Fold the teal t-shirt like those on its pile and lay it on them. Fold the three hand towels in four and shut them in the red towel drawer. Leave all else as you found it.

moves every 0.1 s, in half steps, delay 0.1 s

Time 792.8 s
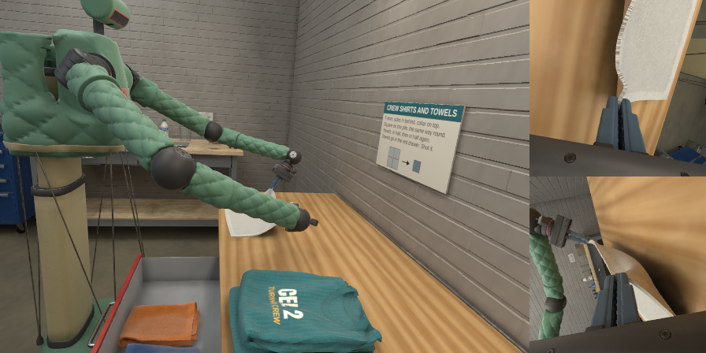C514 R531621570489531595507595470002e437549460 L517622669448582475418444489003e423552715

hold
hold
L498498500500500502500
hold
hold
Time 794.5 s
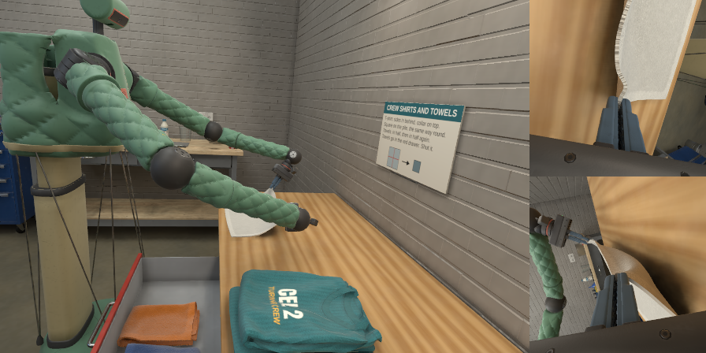C514 R531621570489530595507595470002e437549460 L516622669448581475418444488003e423552715

R463478498500502498500 L465478499502500486500
R452472493 L451474500501500482500
R450472494500502498500 L449474496501500482500
R450474494500502498500 L449474496502500477500
R448476494499500496500e484488474 L447476496504500473500e450500557
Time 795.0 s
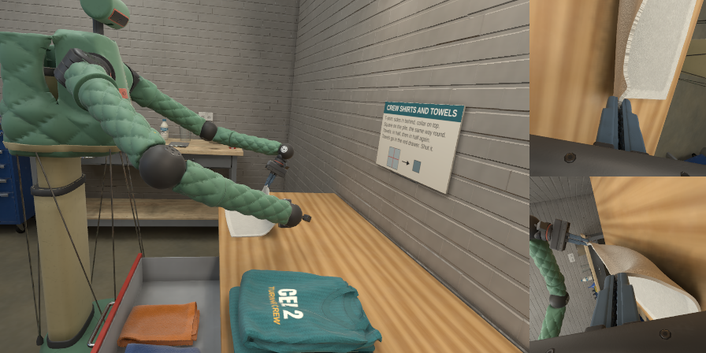C514 R523617569491531595508595470002e432546451 L508617668458588477412454488003e413554728

R446480494499500496500 L445480497502498473500e446500555
R444484493497500496500 L445486497502498473500e445502549
R442492493497502494500 L442492495503500471500
R442494493499502494500 L441494495503500471500
R440498493499502494500 L439498496503500471500
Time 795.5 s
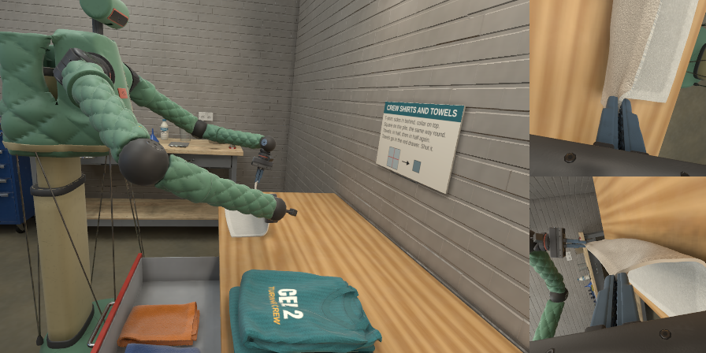C514 R509613567494533594512594468002e424542440 L495613667481596480403478486003e396554745

R441498495497502494500 L443500497503500471500
R444506493497502492500 L443506497504500473500
R446514494497502492500 L445514497502500475500
R448524494495502493500 L447524496502500477500
R451528496495502495500 L453530497502500477500
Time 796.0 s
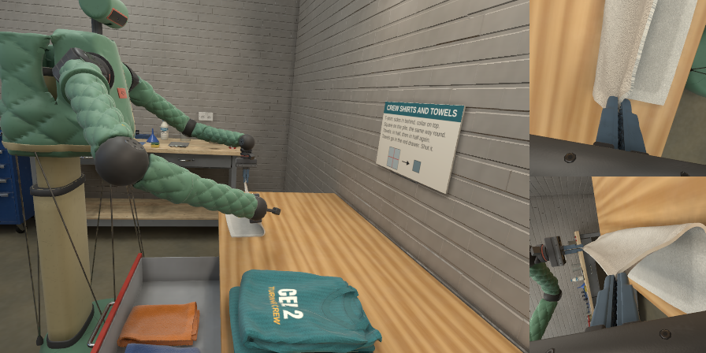C514 R495614565498535594517593466002e415541432 L480615665505598483401503485003e379554756

R454532493493502495500 L455534497504500477500
R457534495493502493500e493504497 L457534497503500479500
R463534496493502493500 L463536496503500479500
R467534497493500493500 L467536495503500481500
R479520497493500495500 L480522499502500488500
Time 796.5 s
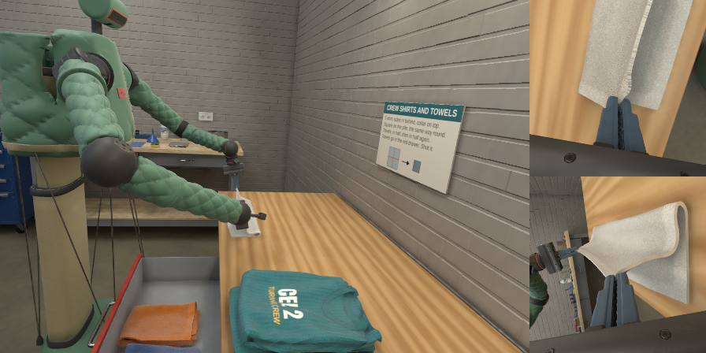C514 R484623564502540592521590461002e410541429 L469624664524596486403522486003e366557761

R492508499
hold
hold
hold
hold
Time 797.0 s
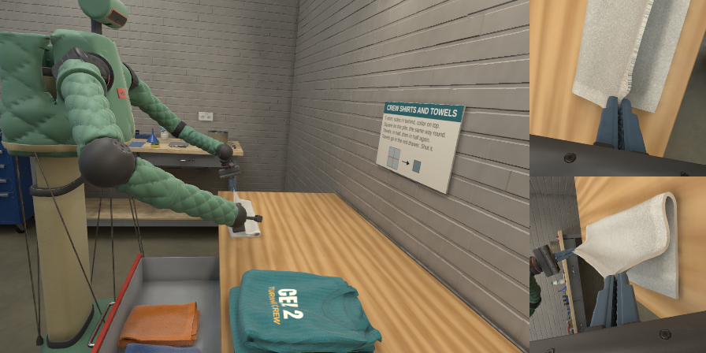C514 R481626563502542591523588458002e409541428 L466627664529595486405527486003e363558761

hold
R498496498
hold
hold
hold
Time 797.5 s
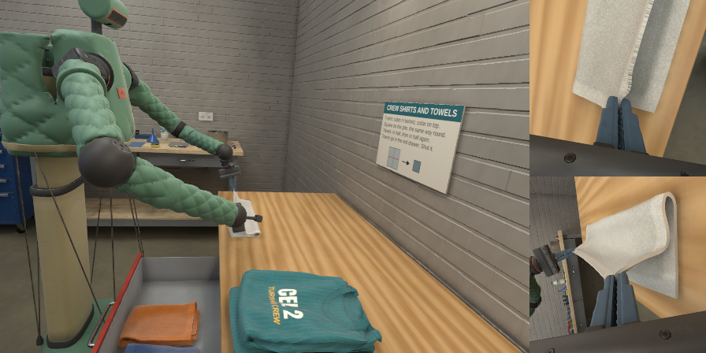C514 R481626563502542591523588458002e409541428 L466627664529595486405527486003e363558761

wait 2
R523482504502500502500 L523472504500500510500
R548468509505498505500 L548448509497500521500
R562462510507498507500 L564440510497500529500
R560466511507498507500 L564452510497500529500
R560464509507498507500 L564456510495500531500
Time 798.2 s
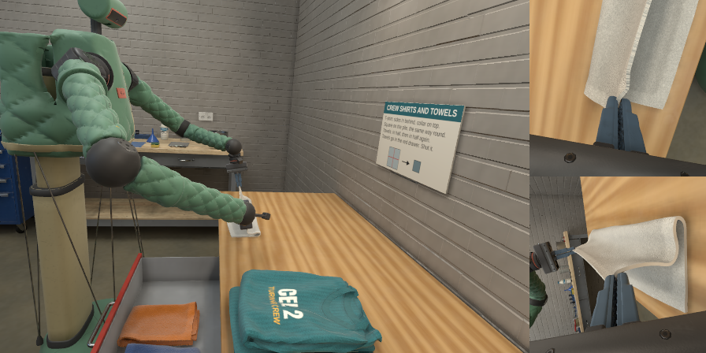C514 R490621564500539592520590462002e413542431 L475620665517597485402515485003e372556759

R560462509506498509500 L562460510495500533500
R558468509506498511500e547506541 L562466510495500533500
R558476509506498511500e548510547 L562476510495500533500
R561488513506498509500e549516555 L565490512497500533500
R563502512503498508500 L567504512497500531500
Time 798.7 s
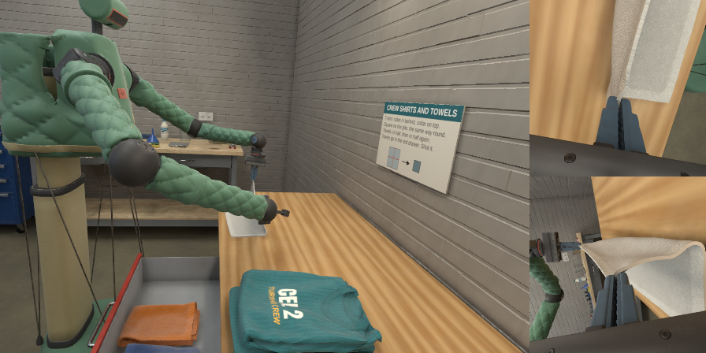C514 R506614567495533594513594468002e422542439 L492611667488597480402485486003e392553748

R562514510501498506500 L565516512496500527500
R560520511501498506500 L565522512496500527500
R560524511501498504500 L567526512498500523500
R562528510501498504500 L566532510499500520500
R554526510 L556530509499500516500
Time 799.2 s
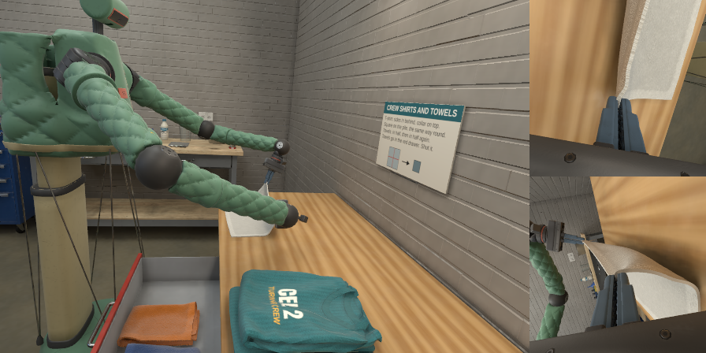C514 R523619569491530595508595470002e432548452 L511616670463590477409460487003e412553730

R540522508498500502500e529538568 L540524508498500514500
R513506504498502500500e510528539 L507506505501500504500e534490460
R486490500 L478488500503500491500
R465474496499502496500 L455472499504500485500
R457472495 L445472497502500486500
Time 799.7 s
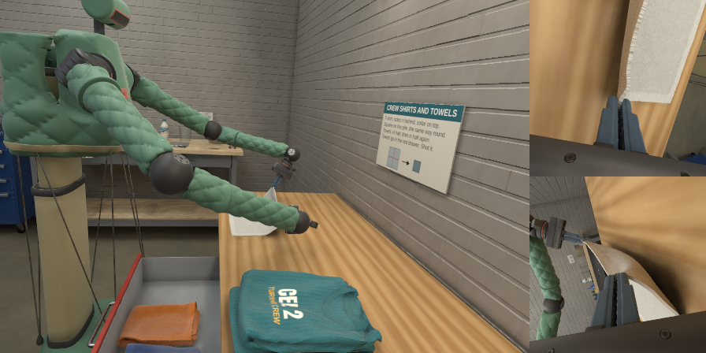C514 R531623570490531595507595470002e435552460 L518620671457587476413453487003e420551722

R455474495500502498500 L444474495501500482500
R457476495499502496500 L448478494502500477500
R452482493 L448484494502500475500
R448486494499500496500 L446486492502500475500
R446492494497500494500 L442490493504500473500
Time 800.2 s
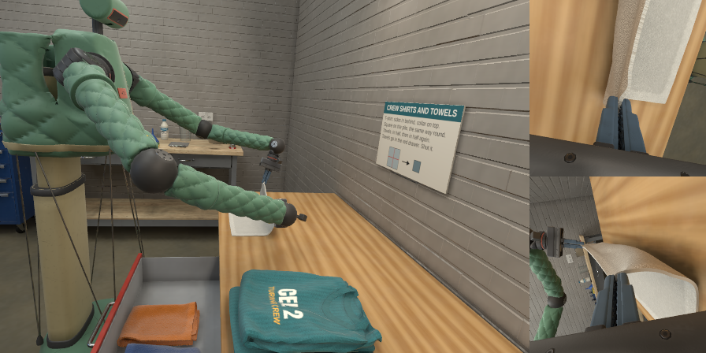C514 R519617569493532595510595469002e427549449 L504614669474594479405471486003e405553738

R444494493497502494500e482494477 L442494493504500473500
R442496493499502494500e480494477 L440498493504500473500
R446498492499502494500 L442498495502500475500
R446506494497502492500 L442506495502500475500
R450514494495502493500 L446514494502500475500e452504528
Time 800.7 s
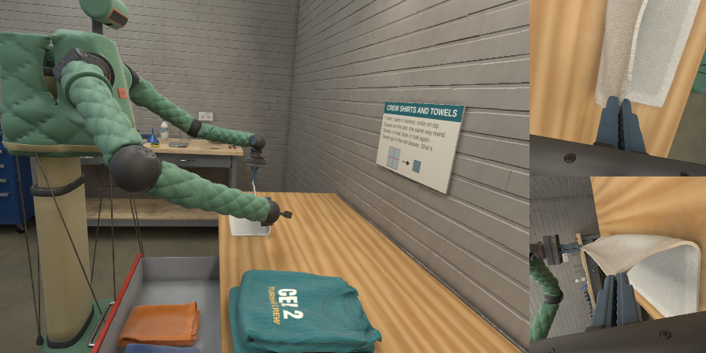C514 R505617567496534594515593467002e419546439 L489613667497598482401494485003e388554751

R452524493495502493500 L448524494502500475500
R454530493495502495500 L453530495504500477500
R457532497495502495500 L455534495503500479500
R461532496493502493500 L459534494503500479500
R465534496493502493500 L461536496503500479500
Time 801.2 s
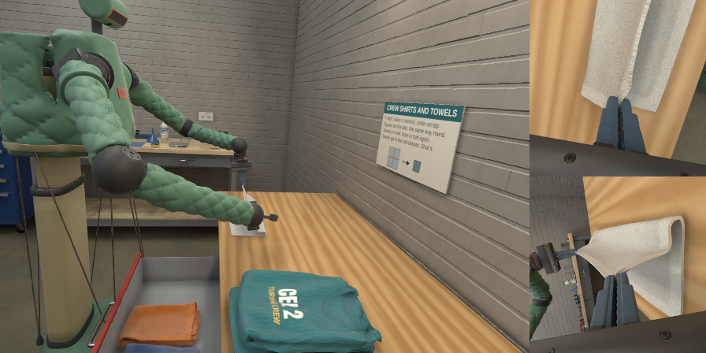C514 R494623565500538593519591463002e413546434 L477620665517597485402515486003e374555758

R471532495493502493500 L467534497503500481500
R480522499 L479522497502502488500
L492506499
L498498500500500498500
R500498500
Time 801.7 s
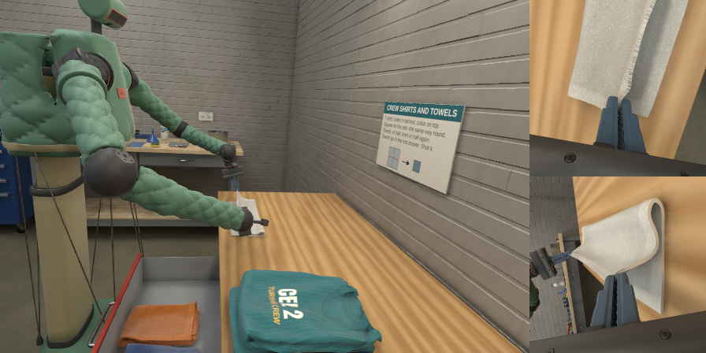C514 R488630564503542591523588459002e410548432 L471627664529595487405527487003e366558760

hold
hold
hold
hold
L498498502
hold
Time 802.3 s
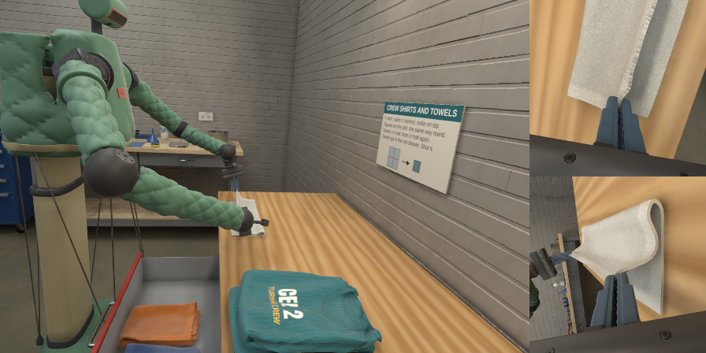C514 R488630564503542591523588459002e410548432 L471627664529595487405527486003e366558760

hold
hold
R486504502493498497500 L490510504502500489500
R475514506491498495500 L481522507503500479500
R471518507489498496500 L477530508502500475500
R468520505489498496500 L479532505504500475500
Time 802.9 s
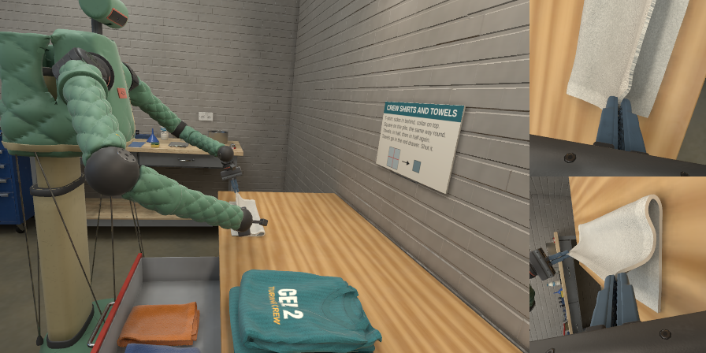C514 R486632565503544590524587456002e410547432 L469629665535593488407533487003e362558761

R474518500487496494500 L480536503505498471500
R475520498487496494500 L482538501507498468500
R480516499487496494500e521486507 L486532500508498472500
R482514499489496496500e519488507 L490522500507498479500
R489508498491496495500e520490509 L492514501505498481500
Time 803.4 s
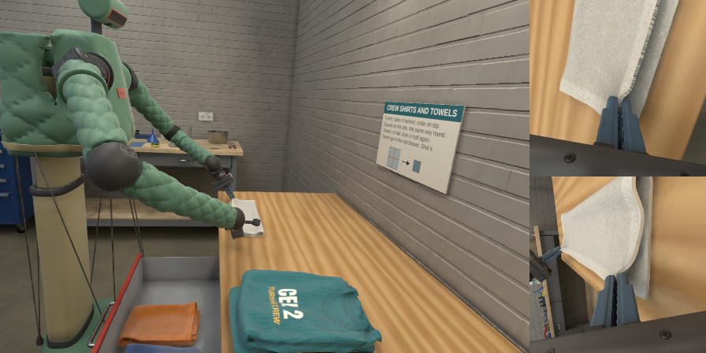C514 R479637565503553585529581449002e412544432 L465639665556582492417555488003e351565761

R491506497493496497500e515492508 L494508501503498483500
R496500499495498497500 L494502501502498489500
R496498501 L496498501
hold
hold
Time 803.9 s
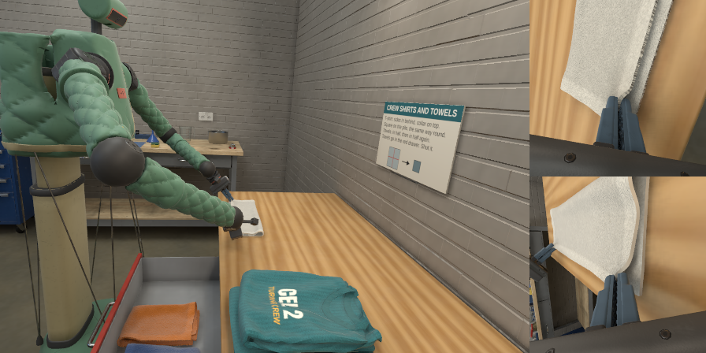C514 R478639565502557582533577445002e414541432 L464641665565576495424564489003e346568759

R498496500500500500514 L498496500500500500514
R498494498500500500518 L498494500500500500517
R497490496 L496492501
R499488494 L492490501
R498488488 L486488498
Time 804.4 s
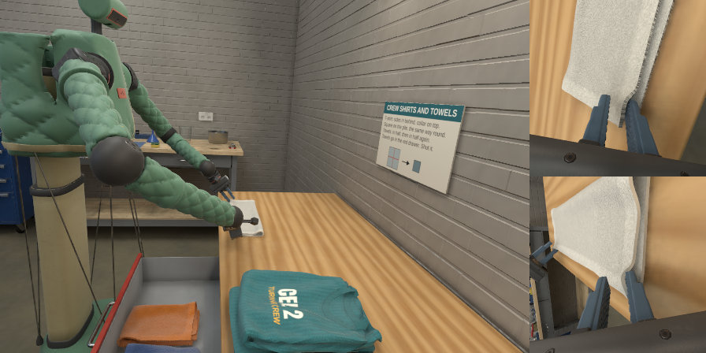C514 R478638564502557582532577446020e414541431 L463640665565576495424564489020e346568760

R499488480 L479486497
R498484472 L467484497
R498480464 L459480496
R499476458 L459474494
R499474458498498498503 L465470496498498500505
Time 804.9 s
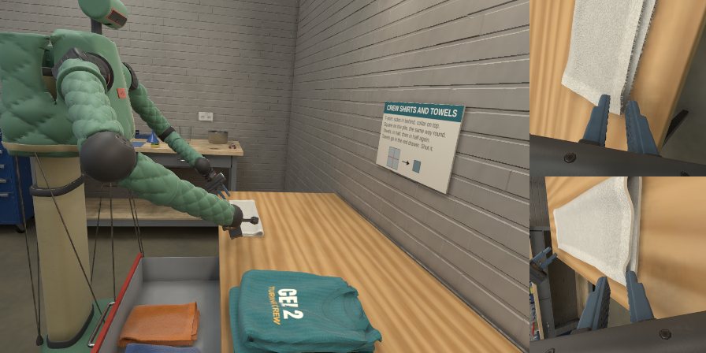C514 R478635557502557582533577445020e410537428 L456636664565576495424564489020e343566762

R498470460492492491500 L475468498493490507500
R494466461485486484505 L484468501486482514509
R492460461480482479500 L490468502482478517500
R490456463480480479503 L492468503482476517505e517492503
R488452461480480479500 L492468503482476517500
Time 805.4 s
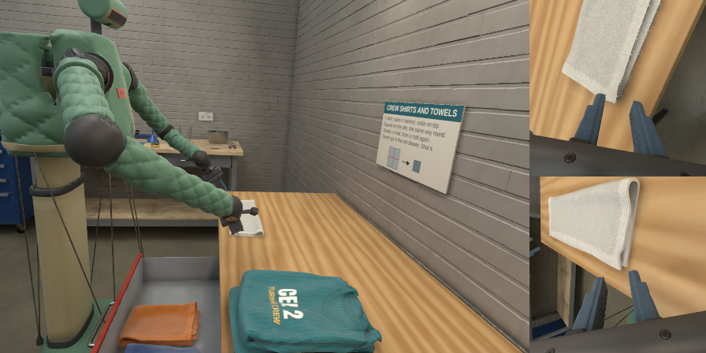C514 R477627546502565576547566442030e407528421 L451629664558581495421555473036e341564764

R485454460480480479504 L494468503482476517505
R485454456478478479500e489454482 L499470504482472517500
R484456452479474481504e487456482 L505472505485470519505
R484456450481474483500 L515474506485470519500
R481454446481474483503 L525474506483470519505
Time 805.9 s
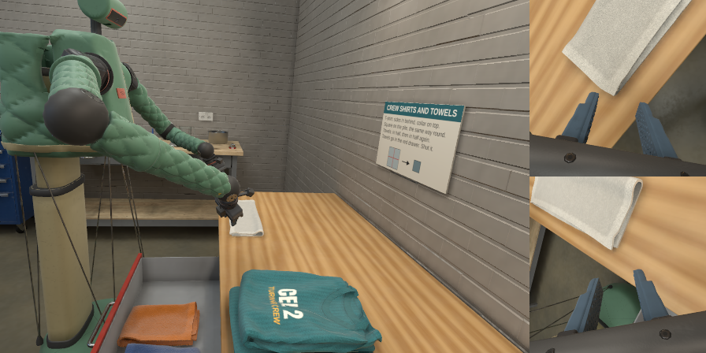C514 R474615535501578563569545444038e402515415 L452621665545589495424536446046e344563764

R479456447481474483500 L530478507485468519500
R481456446479472483504 L532480507485468519505
R481460446479472483500 L532486507485470519500
R482464448481472483503 L530490509485470519500
R482468450481470485500 L527494506487470518500
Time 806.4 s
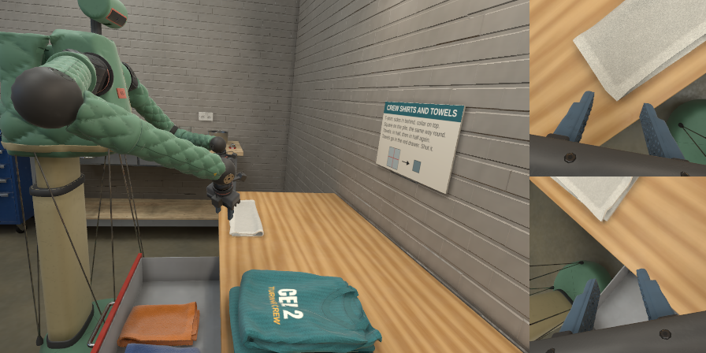C514 R469605520501587549587524456048e392506409 L460617666531595493438515423056e352566760

R482470452480470487500 L523498506488470516500
R484472454480468489500 L523500506490470516500
R484474454480468491505 L523502506490468516500
R485476456480468491500 L523502504492470515500
R485476458480468489500 L521504507492470515500
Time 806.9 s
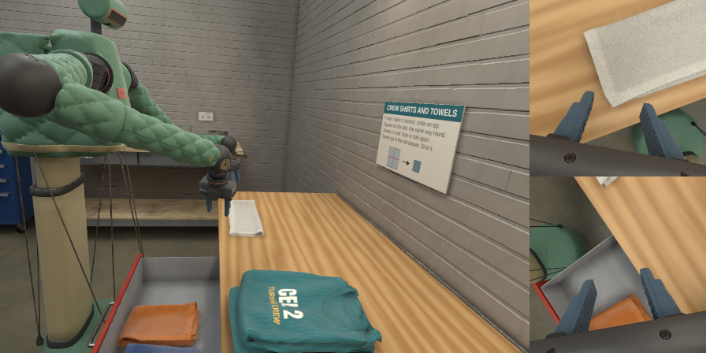C514 R466598507499594533598508480053e384501405 L467617667519598490461498408056e359571754

R488478461480468489500 L519504505490470516500
R490480465480468491504 L519504505490470516500
R491484469481468493500 L519506505494470513500
R491486471481468497500 L519508505496472513500
R492488473481466497500 L517512505498472511500
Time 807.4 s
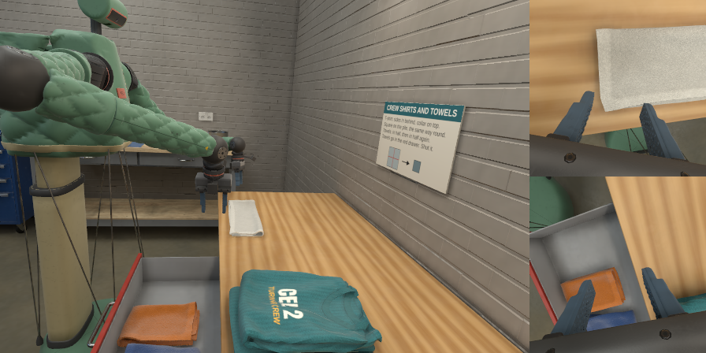C514 R463594497500599516600499509057e380498403 L473619668509599487488488401056e364575748

R492490477483466497503 L515516504498472511500
R493490479483466497500 L513518504498472511500
R495490483484470499500 L512518502498474511500
R496492490488482500500 L508512501499482506500
R498496498496492499500
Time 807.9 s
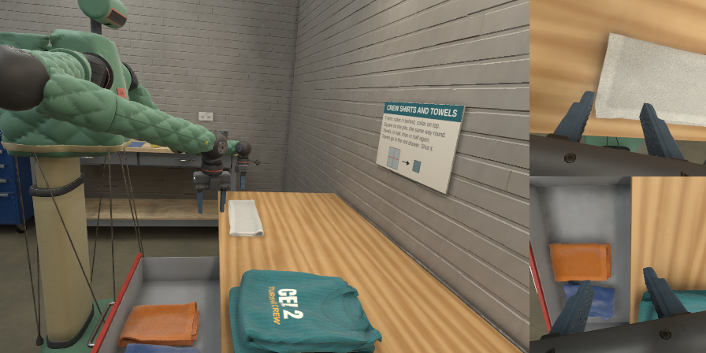C514 R462592491499600501593500537060e380498403 L477624669502599486513486402056e367580742

L498498502
hold
hold
hold
L495526507
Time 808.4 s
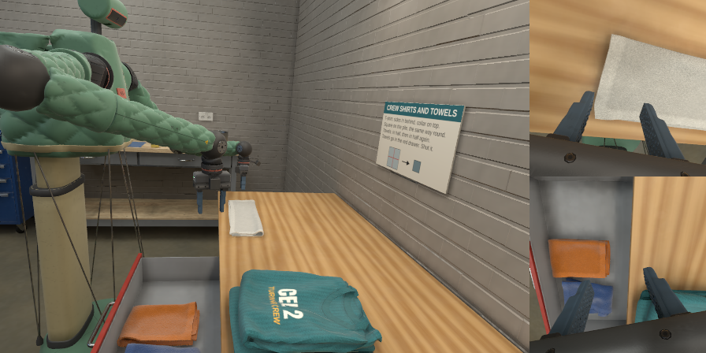C514 R462592491500600501592500538060e380498403 L477624669502599486514486402056e368580742

L492552511
L492562511
L495550509
L497540505
L496534503
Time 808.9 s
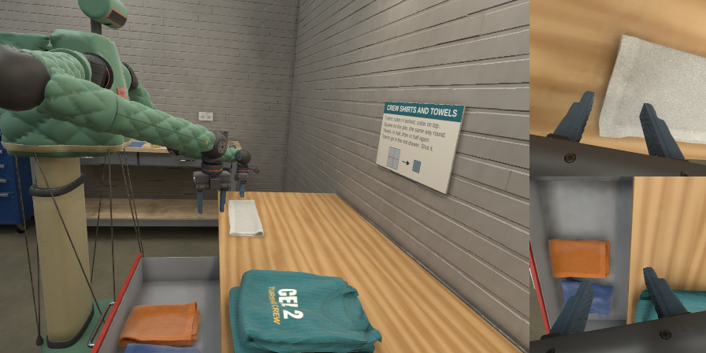C514 R462592491500600501592500538060e380498403 L476637671502599486514486402056e365583740

L496528501
L496522503
L498516502
L498512502
L498508502
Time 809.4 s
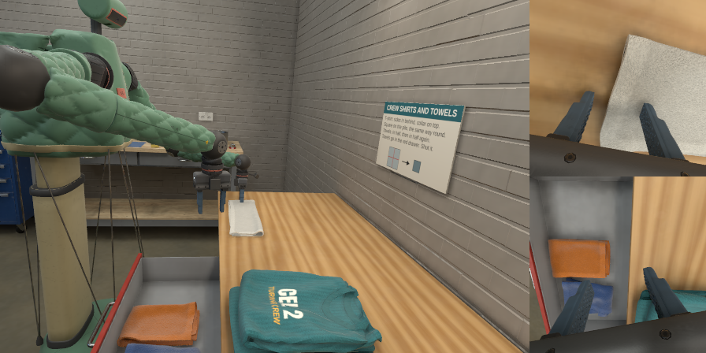C514 R462592491500600501592500538060e380498403 L476643671502599486514486402056e364585739

L498504500500500500491
L500504498
L501504492500500500486
L500502490502500500500
L500502488502500500490e517500491
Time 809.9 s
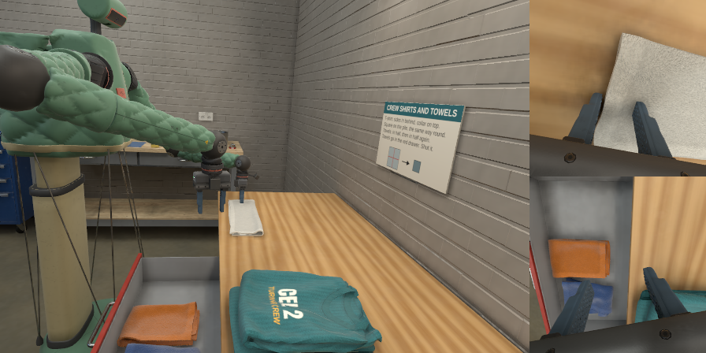C514 R462592491500600501592500538060e380498403 L476644670502599487514487402038e364585738

L500502490
L499502492502500500490
L496502490502500502500
L496504488502500502490
L498504490
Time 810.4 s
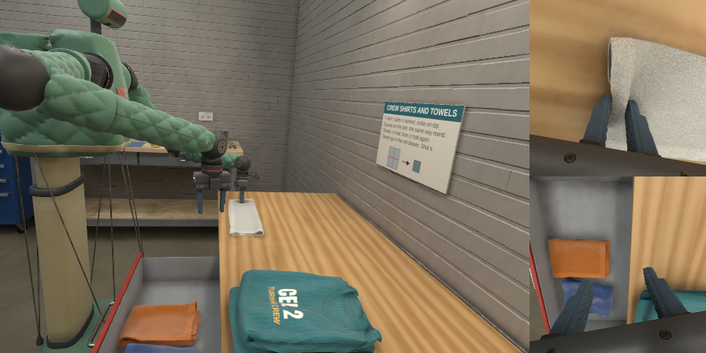C514 R462592491500600501592500538060e380498403 L477644668501599489514489402012e366585737

L498506490502500500494
L499506494502500500494
L497508494502500502495
L495508497502500502495
L496508499500500500495
